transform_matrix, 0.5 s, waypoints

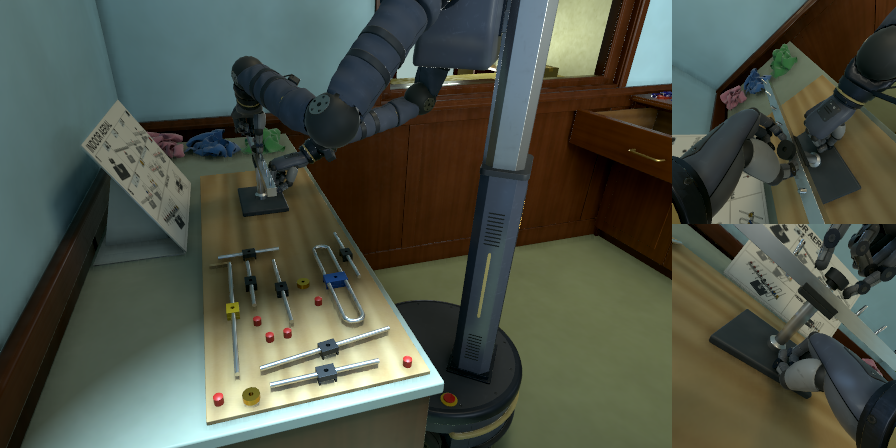R 473 164 791, 26 24 -94, 71 60 35, 0, tips 34 67 99, 20 42 63, 5 40 64, -10 37 58, -22 37 55. L 482 213 946, -1 1 -100, -65 76 1, 22, tips 16 -21 124, 15 -74 125, 7 -43 68, -9 -40 60, -22 -41 54. Base. Camera -166 1140 1298, 37 -80 -46, -91 -42 -1
right matrix: -0.651 0.714 0.258 0.473 0.759 0.605 0.241 0.164 0.016 0.353 -0.935 0.791; gripper: 0.000; thumb: 0.034 0.067 0.099; index: 0.020 0.042 0.063; middle: 0.005 0.040 0.064; ring: -0.010 0.037 0.058; little: -0.022 0.037 0.055
left matrix: -0.758 -0.652 -0.013 0.482 -0.652 0.758 0.007 0.213 0.006 0.014 -1.000 0.946; gripper: 0.022; thumb: 0.016 -0.021 0.124; index: 0.015 -0.074 0.125; middle: 0.007 -0.043 0.068; ring: -0.009 -0.040 0.060; little: -0.022 -0.041 0.054
base: 0.000 0.000 0.000

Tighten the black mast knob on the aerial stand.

right matrix: -0.643 0.721 0.259 0.473 0.766 0.606 0.216 0.161 -0.002 0.337 -0.941 0.777; thumb: 0.034 0.060 0.104; index: 0.020 0.042 0.064; ring: -0.010 0.037 0.059
left matrix: 0.219 -0.976 -0.006 0.484 -0.976 -0.219 0.004 0.214 -0.005 0.005 -1.000 0.945; gripper: 0.016; thumb: 0.015 -0.026 0.124; index: 0.015 -0.069 0.125; middle: 0.006 -0.044 0.074; ring: -0.010 -0.040 0.066; little: -0.021 -0.039 0.060
